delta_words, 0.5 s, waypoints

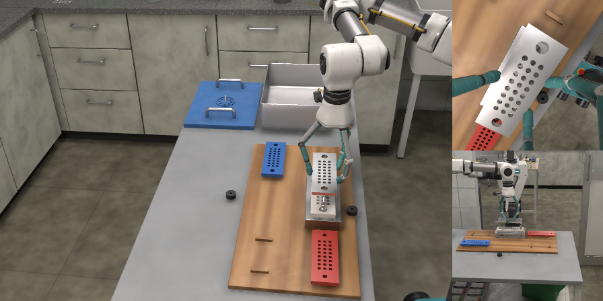R 220 774 1042, 1 100 1, 99 0 -15, 62, tips 0 -48 200, 26 17 198, -27 17 198. Camera 889, -2 56 83, 100 4 0

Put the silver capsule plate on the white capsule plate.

R left 1 down 2 near 9 tipaway 0 close 15t500522497i497485497m502486498
